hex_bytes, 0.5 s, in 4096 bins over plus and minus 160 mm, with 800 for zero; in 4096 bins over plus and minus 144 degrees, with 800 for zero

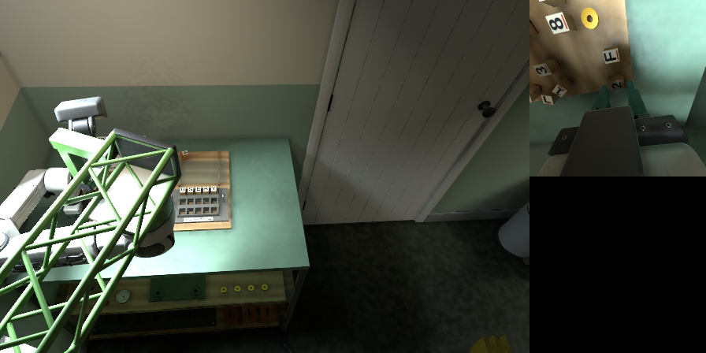R -577 1193 704, 0 100 0, 8 0 -100, 33. Base. Camera 1266, 4 79 61, 100 -6 0

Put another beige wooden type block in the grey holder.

7FE8008AC800800800A69800800800
